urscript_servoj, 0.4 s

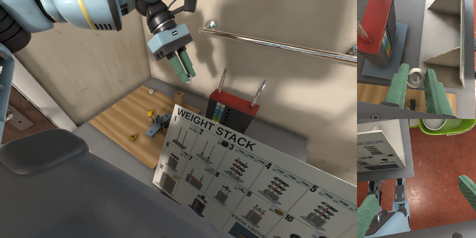R joints 148 67 -75 130 -47 114 -106, 280 -292 368, 0 0 -100, 0 -100 0, 110. L joints 145 47 -112 93 143 -73 115, 500 172 307, -11 -59 -80, -98 19 -1, 23. Torso joints 426. Base. Head 27 48. Camera 173 36 513, 60 30 -74, 45 -89 0
servoj([2.5850, 1.1745, -1.3105, 2.2634, -0.8240, 1.9891, -1.8533]) # right
rq_move(0) # right
servoj([2.5394, 0.8269, -1.9478, 1.6189, 2.4976, -1.2680, 2.0133]) # left
rq_move(202) # left
set_torso([0.426])
set_base([0.000, 0.000, 0.0000])
set_head([0.4710, 0.8382])

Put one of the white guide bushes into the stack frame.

servoj([2.5813, 1.1756, -1.3127, 2.2662, -0.8265, 1.9858, -1.8539]) # right
servoj([2.4628, 0.6526, -1.8781, 1.3995, 2.4784, -1.1367, 2.2303]) # left
rq_move(253) # left
set_torso([0.427])
set_base([0.000, 0.000, -0.0005])
set_head([0.4702, 0.8372])
